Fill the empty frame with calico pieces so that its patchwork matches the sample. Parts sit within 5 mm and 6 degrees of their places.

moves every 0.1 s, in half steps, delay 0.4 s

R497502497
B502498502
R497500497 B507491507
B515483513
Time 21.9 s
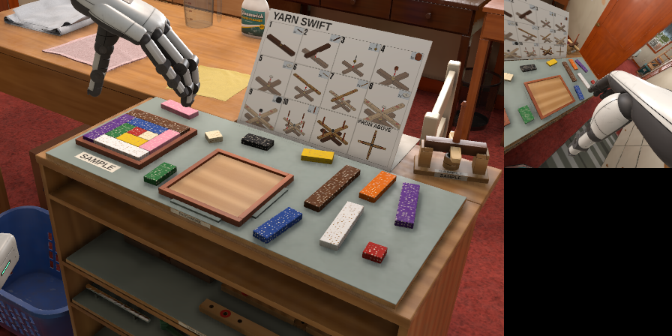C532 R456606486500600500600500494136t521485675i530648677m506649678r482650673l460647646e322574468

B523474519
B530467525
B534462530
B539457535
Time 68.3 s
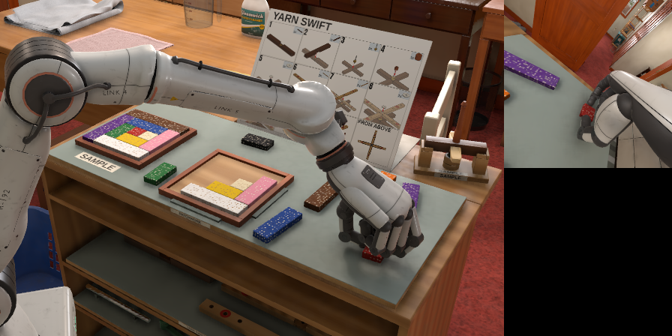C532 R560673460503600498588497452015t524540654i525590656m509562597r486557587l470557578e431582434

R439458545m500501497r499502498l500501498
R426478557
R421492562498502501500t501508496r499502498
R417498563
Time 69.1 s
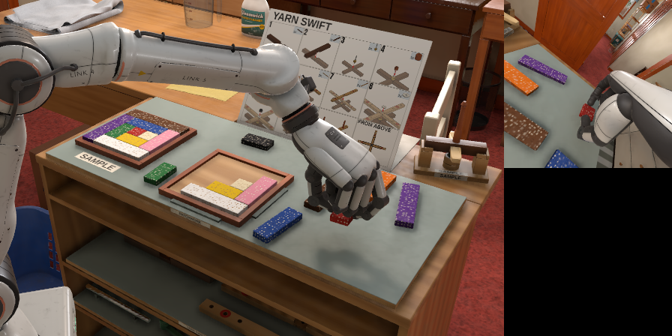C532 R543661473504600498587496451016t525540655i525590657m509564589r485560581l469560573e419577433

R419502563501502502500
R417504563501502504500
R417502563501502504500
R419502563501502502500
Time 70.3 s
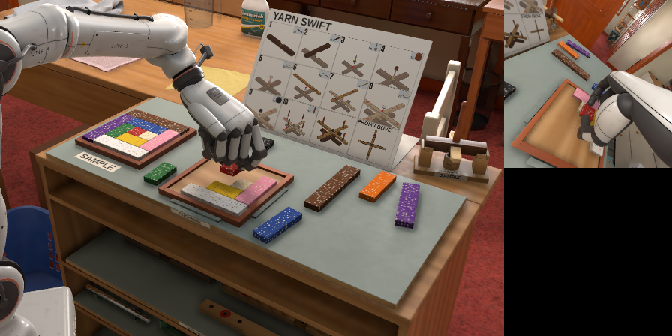C532 R493662514504600497584495446016t525540655i525590657m509564589r485561580l468560572e406576439

hold
hold
hold
R497510497500500492500
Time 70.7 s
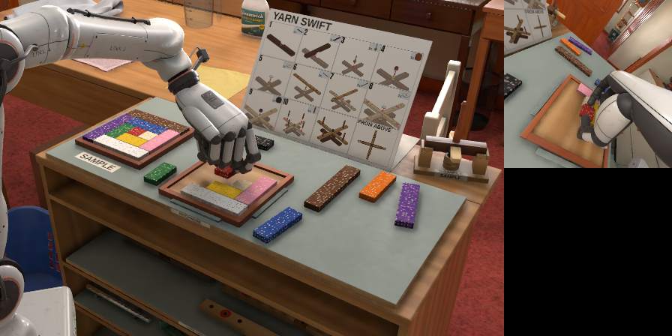C532 R491665515503600498584496445016t525540655i525590657m509564589r485561580l468560572e406576440

R497520495500500484500
R497522495498498484500
R499516496497498488500
R500512492496500493500
R499508488497502495500t500508497r500501499
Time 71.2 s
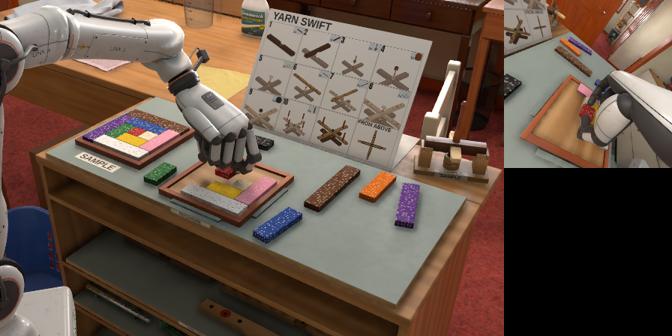C532 R491666515505600498583495445016t525540655i525590657m509564589r485561580l468560572e406576440

R499502490
hold
R498502494
hold
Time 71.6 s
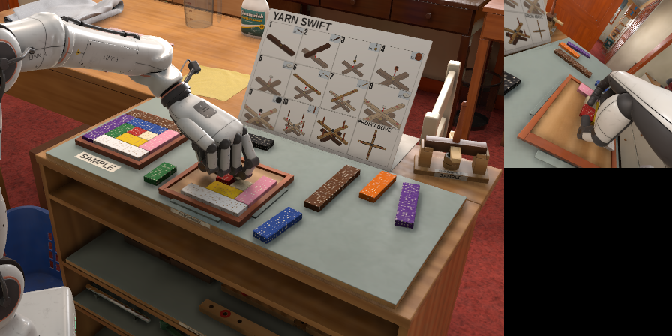C532 R491669514514599496583486446016t525540655i525590657m509564589r485561580l468560572e405576440

hold
hold
R499500496t500505498i501495498
R499498498t500501500i500499500
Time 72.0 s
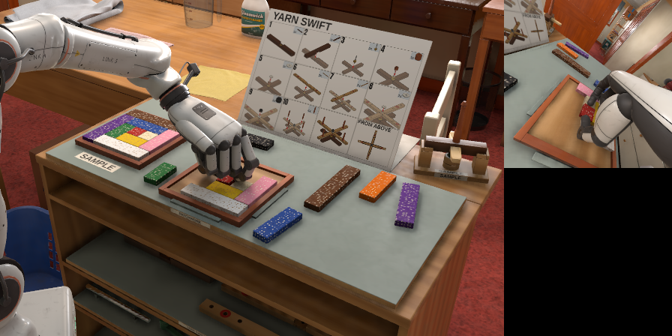C532 R491670513515599495583484446016t525539655i525590657m509564589r486561579l468560572e405576440

R497488497t500499500i500501500
R493476498t500498500i500502500
R472466503501498502500t500497500i500503500
R447462512501496504500t499494500i499508500m500499506r500497504l501497503
R424470516502498508500t497491505i498511502m500498510r500496505l500498504
R410486520503498510500t498494502m500497511r500497510l501497508
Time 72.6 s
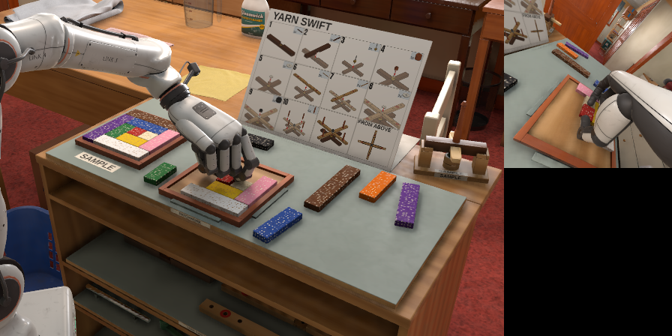C532 R491669513515599495582484446016t525539655i525590657m509564589r486561579l468560572e405576440

R407500522503496512500m499500509l501499505
R404506521501496512500t500500499m499501506r500499505
R408512520501496512500r500500503l501500502
R420520519503496510500m500500502r500500503l500500502
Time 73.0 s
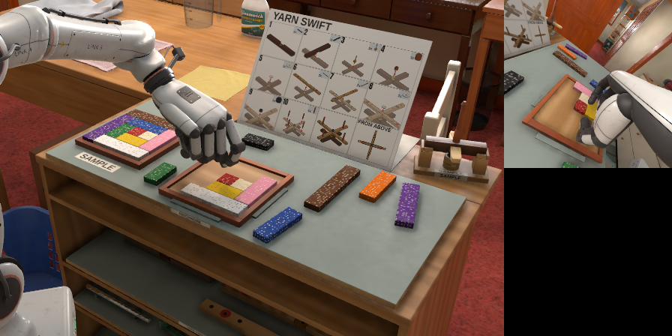C532 R481661516513599496584487447026t524533656i524598657m509562595r486558583l469557575e401575436

R445528512502498508500r500500503l500500502
R470532504l500500503
R489524499
R495514497r500500501l501500502
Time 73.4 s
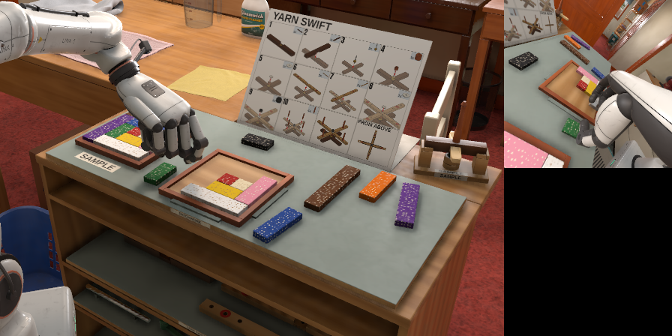C532 R461662521506600498586494449031t523530657i523602659m508562604r486557590l469556580e398574435

Rl501499501
R499504496
hold
hold
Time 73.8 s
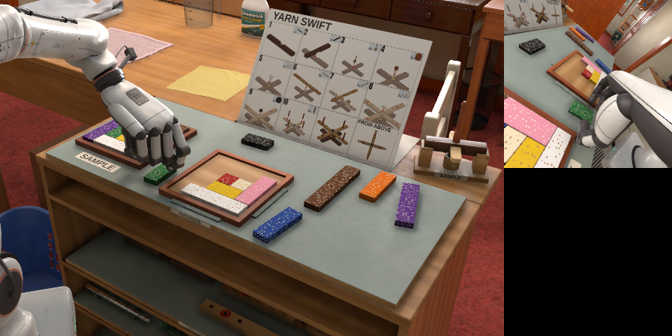C532 R453667523503600498586496450031t523530657i523602659m509562605r486557593l469556584e398574436

hold
R499516498t501506498i501495498
R501528498t502511498i502489498
R501524498t502511498i502489498
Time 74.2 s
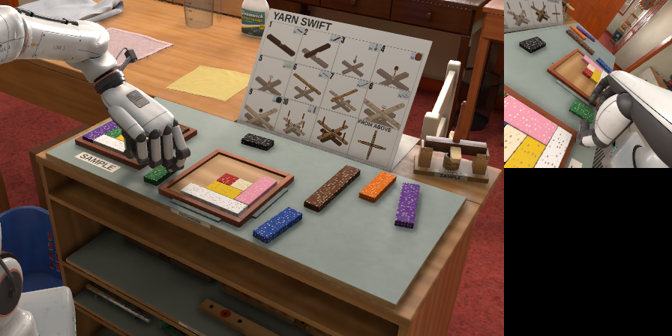C532 R453668523503600498586497450030t523530657i523602659m509562605r486557594l470555585e398574436

R499512498500500500500t501507499i501494499
Rt500504499i500499499
Rt499496500i500499500
Rt499498499i500496499m500500499r500501498l500501499
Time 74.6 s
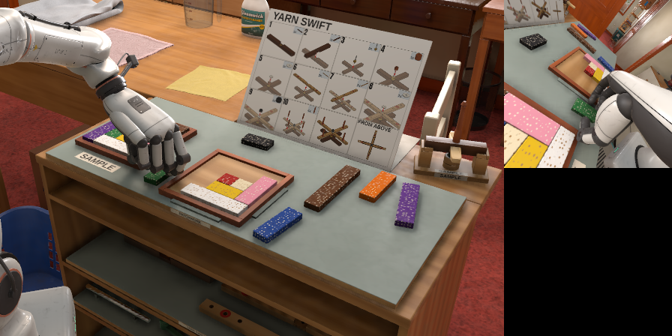C532 R453672523502600498586497450019t524538656i524595657m509562605r486557594l470555585e398575437

Rt500499499m500500496r500500496l501501497
Rt501503499i501494499m500500495r500500496l501500496
Rm500500496r500500496l501500496
Rt501504499m500500496r500501496l500501497
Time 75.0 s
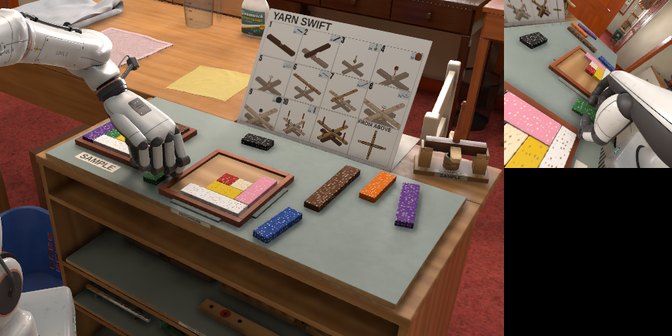C532 R453673523502600498586497450016t524540655i525592656m509562605r486557594l470555585e398575438

Ri500495498m500500496l500501497
R497500497t500506498m500500496r500501497l500501497
R497490497i501494498m500501496r500501497l500501497
R501474496t500507498i501493498m500501497r500501496l500501497
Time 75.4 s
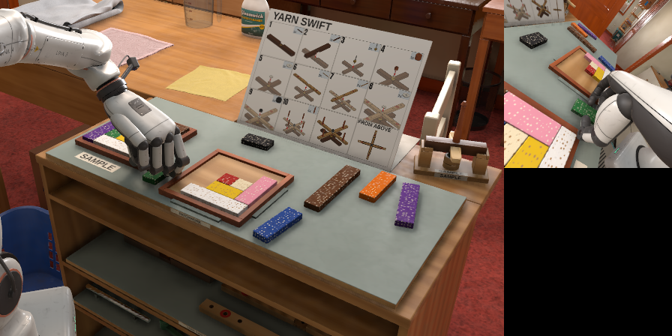C532 R453673523502600498586497450015t524539655i525590656m509562600r486557589l470556580e398575438

R516454492t501508497i502492497m500501497l500501497
R535444485500502500500t501509497i501491497m500501497r499501497l500501497
R562458477500504500500
R584478472500506500500m500501497r499502498
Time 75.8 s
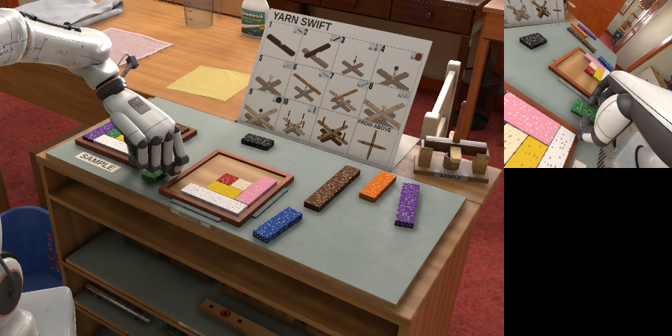C532 R453671523502600498586497450016t524539655i525590656m509562594r486558585l469558576e398575437

R589496468500506500500
R581504470499504498500r500502498l500501499
R558514478
R534522487499502498500
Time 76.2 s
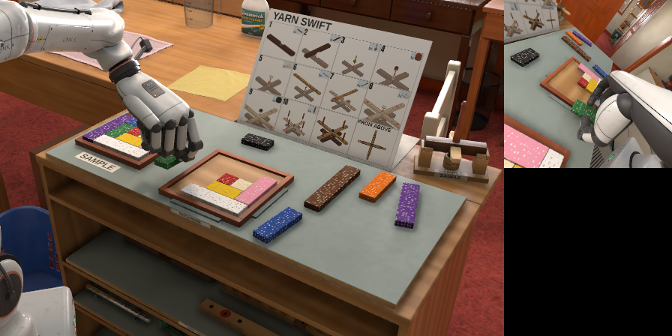C532 R464661520502600498585497448016t524539655i525589657m509564591r486559581l469559573e399574434

R513520493
R501510496
R497506497
R498504499501500498500
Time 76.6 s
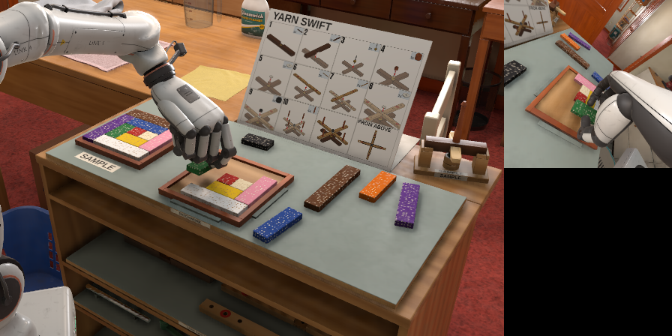C532 R479663515501600498584498446016t524539655i525589657m509564589r486561580l468560572e402575436

hold
hold
R499500496
hold
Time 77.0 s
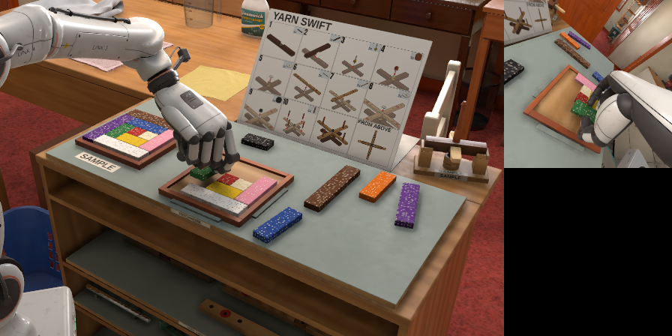C532 R480665515502600498584497445016t524539655i525589657m509564589r486561580l468560572e403575437

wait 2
R500502494507500494500
R502506491513502488500
R498510492507502486500
R495514497496500485500
R494518500492500486500
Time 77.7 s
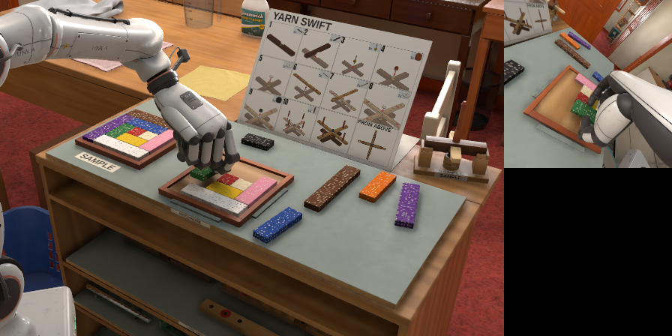C532 R480665515502600498584497445016t524539655i525589657m509564589r486561580l468560572e402575436

R495516497493500489500
R500510492494500493500
R501506487497500495500
R499504490
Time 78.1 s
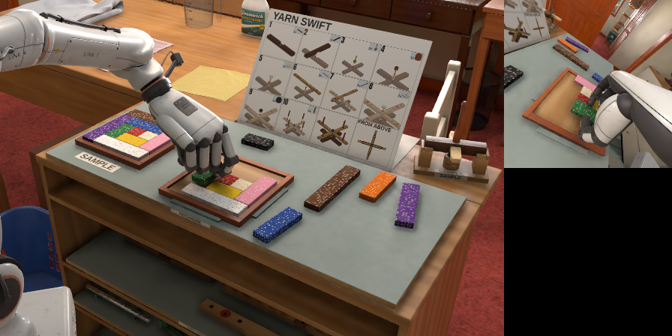C532 R481667515512599502583491445016t524539655i525589657m509564589r486561580l468560572e401574434

hold
R500502494
hold
hold
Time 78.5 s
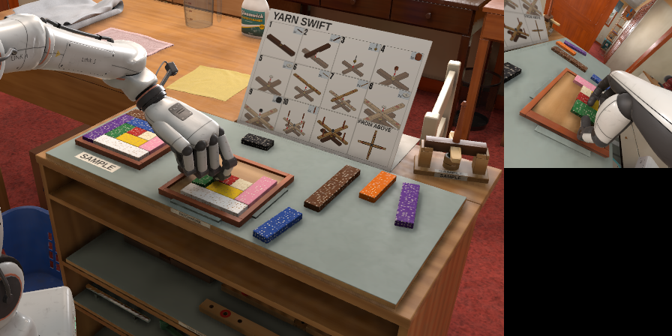C532 R481669514518598498582483445017t524538655i525589657m509564589r486561580l468560572e401575436

R499502496t500507498i501495497
R499498496t500503499i500498499
R499484496t500499500i500501500
R504470493t500499500
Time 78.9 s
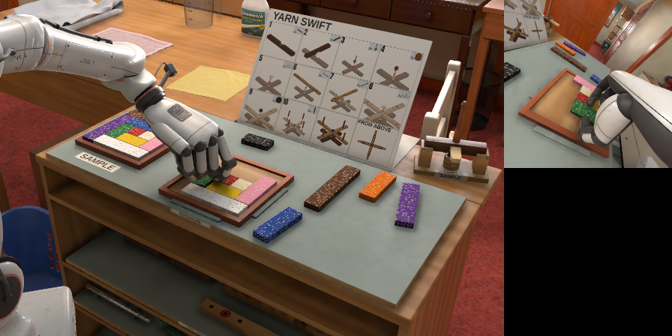C532 R481669513519598498582483445017t524538655i525588657m509564589r486561580l468560572e401574436

R527464470501502504500t500498500i500503500
R552466447500506506500t500497500i500503500
R576478426500508508500t498498499i499508500m500499502r500499502l500499502
R587504413499510511500t500492506i498512502m500499508r500500505l500500504
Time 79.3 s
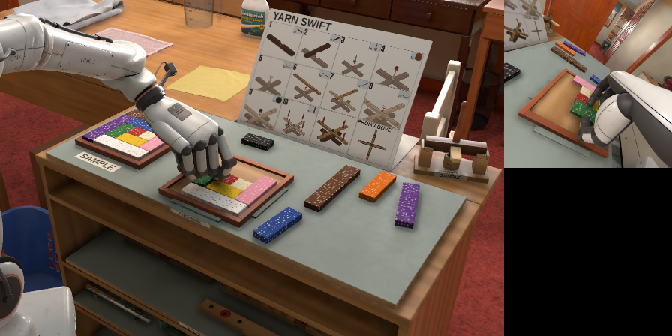C532 R481668513519598498582483445017t524538656i525588657m509564589r486561580l468560572e401574435

R585510414499510511500t497491508m500497511r500499506l501498505
R582506418500510508500t495494507i499506502m500498511r500495506l502497508
R579508421500510508500t495501501m500500508r500496506l501498505
R575516424500510506500t500504496r500499506l500500504
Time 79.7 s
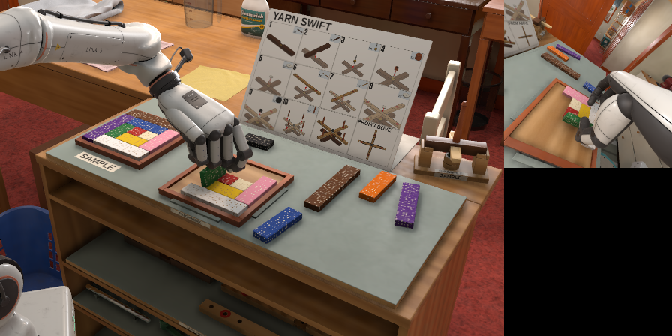C532 R491660505514599498581487443022t525534654i525592657m509564590r486561580l468560573e400574430

R552528447501506502500t502505495r500501505l500500502
R529534468500504500500m500500501r500500503l501500502
R510528485r500500502
R504516493l501499501
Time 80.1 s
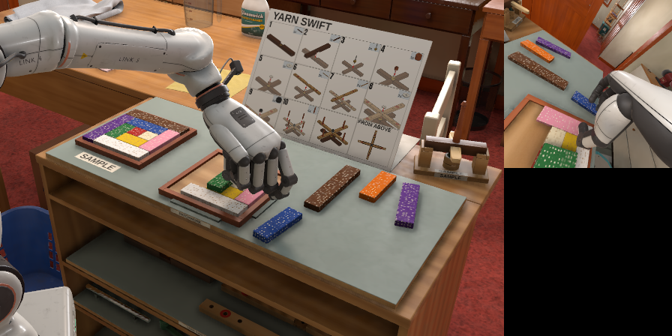C532 R509662487504600498577495436035t520525663i523602659m509561603r486556588l469556581e405574430

Rl500499501
R499504496l500499501
hold
hold
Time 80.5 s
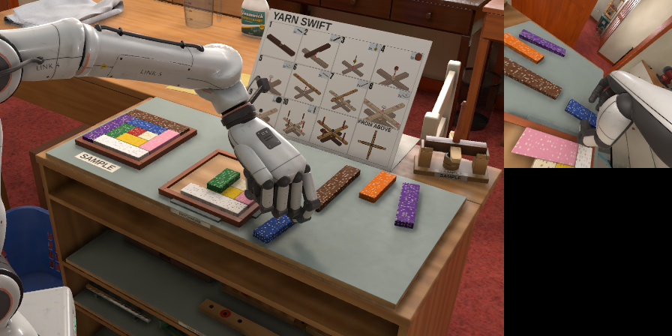C532 R517667480502600498575498434031t522530658i523603659m509562605r486557593l470557583e409575432

hold
R498516499t502506497i501495497
R497528497t502511497i501489497
R497524497t502511498i502489498
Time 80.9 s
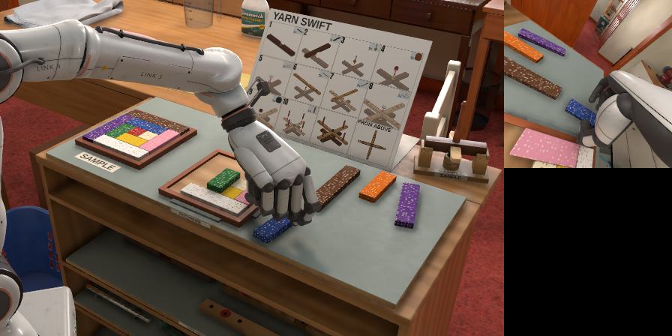C532 R517668480502600498575497434031t522530658i523603659m509562605r486557594l469556584e409575432

R497512497500500500500i501490499
Rt500504500i500495500
Rt500497499i500499499
Rt500500498i501497498m500500498r500500498l501500499
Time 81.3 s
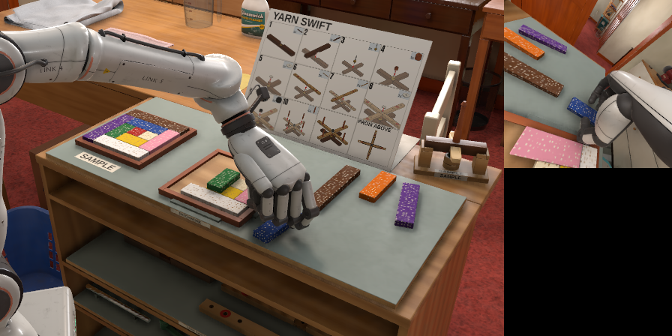C532 R517672480502600498575497434020t524538655i524595657m509562605r486557594l469556584e410575433

Rm500500496r500500496l501501496
Rt500503499i500495499m500500495r500500496
Rt500504499i500495499m500500495r500500496l500500496
Rt500505499m500500496r500500496l500501497
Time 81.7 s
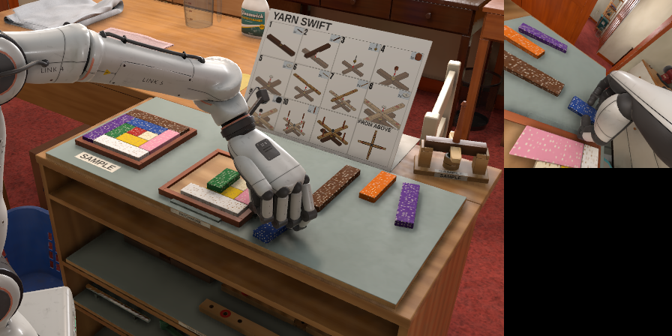C532 R517673480502600498575497434015t524540655i524591656m509562605r486557594l469556584e410575433

Rt501506498i501494498m500500496r500501496l500501497
R499500496t501507498i501493498m500500496r500501496l501501497
R499488496t501508498m500500496r500501496l500501497
R496470501500496500500i502492497m500501496l500501497
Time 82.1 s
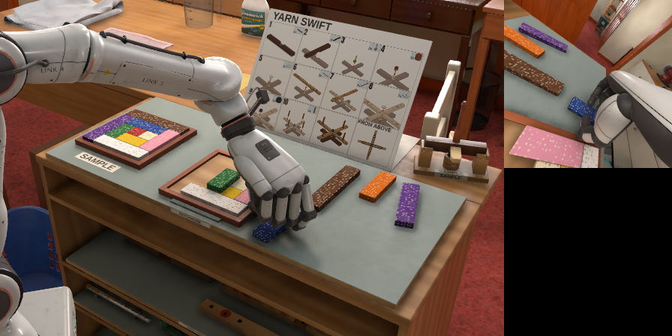C532 R517673480502600498575497434016t524539654i525590656m509562599r486557589l470556580e410575433

R487454520500474500500m500501497r500501497l500501497
R477450539500450500500i501492496m500501497r499501497
R471462549500436500500
R467478556500430500500m500501498r499502498l500501499
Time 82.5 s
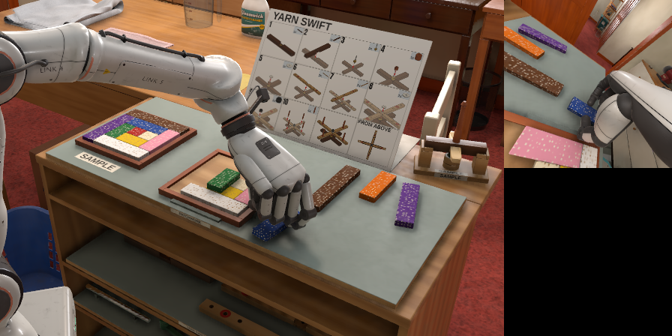C532 R517671480502600498575497434015t524540655i525590657m509562594r486558584l469558576e410575433

R467492556502428499500
R469498554502428501500
R472500551502430501500
R473500548504432501500
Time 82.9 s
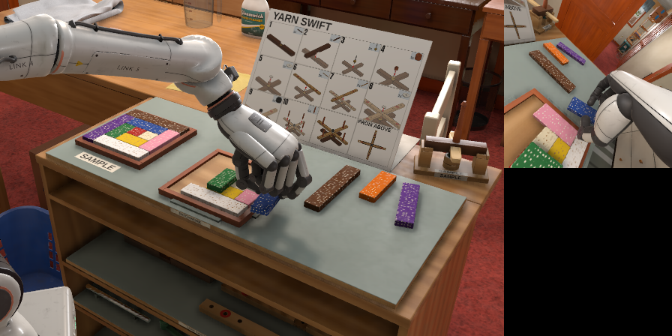C532 R512662489503600498595497468016t524539655i525590657m509563590r486559581l469559573e402573427

R474500544504438501500
R478500541504444501500
R476502542504446501500
R476502543504448501500
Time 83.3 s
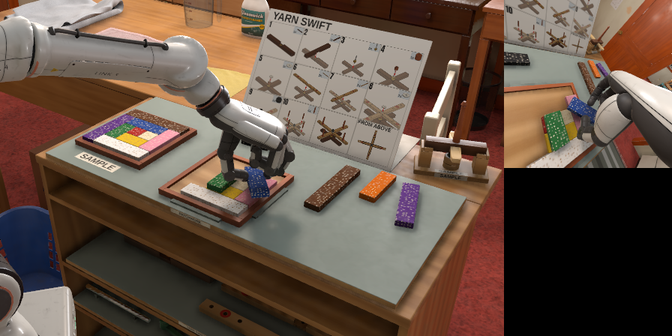C532 R505661502503600498598498522016t524539655i525589657m509564589r485560580l469560573e395573421

R473502548505448503500
R473508548505454503500
R478516541504464501500
R483518529504476501500
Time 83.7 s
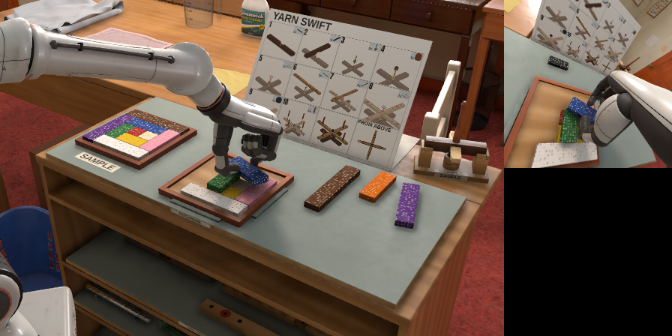C532 R500661512503600500580498560016t524539655i525589657m509564589r485560580l469560573e395573420

R490516511
R496510499502498501500
R499506496
hold
